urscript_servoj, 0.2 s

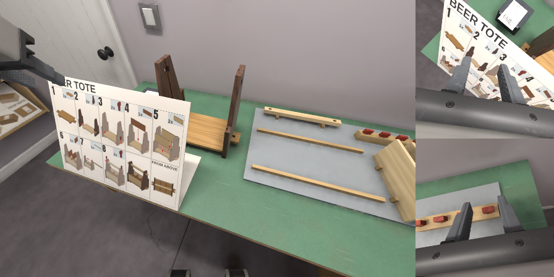R joints 77 84 -96 49 -54 34 -34, 452 -742 111, 68 -21 -70, -30 -95 0, 39. L joints 136 79 -104 134 -96 91 62, 389 311 316, 60 11 -79, 17 -99 -2, 42. Torso joints 468. Base. Head 0 49. Camera 118 0 458, 66 0 -75, 0 -100 0
servoj([1.3433, 1.4689, -1.6682, 0.8592, -0.9497, 0.5924, -0.5937]) # right
rq_move(165) # right
servoj([2.3786, 1.3798, -1.8168, 2.3440, -1.6765, 1.5800, 1.0887]) # left
rq_move(158) # left
set_torso([0.468])
set_base([0.000, 0.000, 0.0000])
set_head([-0.0003, 0.8511])

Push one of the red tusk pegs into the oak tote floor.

servoj([1.2772, 1.4391, -1.6696, 0.8220, -0.8498, 0.5559, -0.6644]) # right
